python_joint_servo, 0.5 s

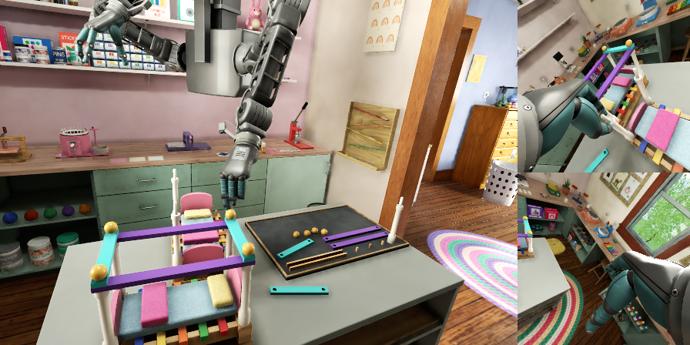R joints 112 15 -91 92 -105 86 -102, 544 49 517, 0 0 -100, 100 0 0, 96, tips 15 -12 123, 21 106 124, 4 106 125, -13 107 122. L joints -48 137 -9 95 16 -11 139, 551 540 216, 4 1 -100, -93 -36 -4, 9, tips 15 -29 124, 15 -61 125, 7 -44 67, -10 -41 60. Torso joints 605. Base. Camera 1006 909 507, -79 -51 -34, -56 82 6
right.servo_j([1.956, 0.261, -1.590, 1.613, -1.826, 1.496, -1.779])
right.gripper.move(0.096)
right.move_thumb(0.015, -0.012, 0.123)
right.move_index(0.021, 0.106, 0.124)
right.move_middle(0.004, 0.106, 0.125)
right.move_ring(-0.013, 0.107, 0.122)
left.servo_j([-0.846, 2.399, -0.162, 1.650, 0.276, -0.188, 2.420])
left.gripper.move(0.009)
left.move_thumb(0.015, -0.029, 0.124)
left.move_index(0.015, -0.061, 0.125)
left.move_middle(0.007, -0.044, 0.067)
left.move_ring(-0.010, -0.041, 0.060)
torso.move(0.605)
base.move(0.000, 0.000, 0.000)

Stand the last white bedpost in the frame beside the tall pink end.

left.servo_j([-0.702, 2.435, -0.268, 1.718, 0.312, -0.145, 2.401])
left.move_thumb(0.015, -0.029, 0.125)
left.move_index(0.016, -0.064, 0.126)
left.move_middle(0.007, -0.043, 0.072)
left.move_ring(-0.010, -0.040, 0.065)
